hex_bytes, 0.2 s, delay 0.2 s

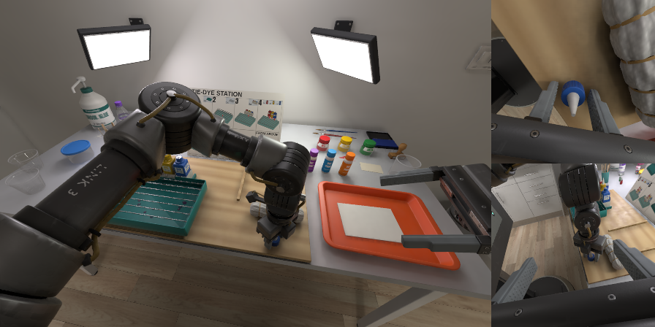R 251 259 194, -88 42 23, 24 -3 97, 110. L 84 533 284, 0 100 1, 77 -1 64, 44. Camera 560, 0 65 76, 100 0 0

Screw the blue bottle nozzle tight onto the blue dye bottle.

800800800800800800000800800800800800800DD0
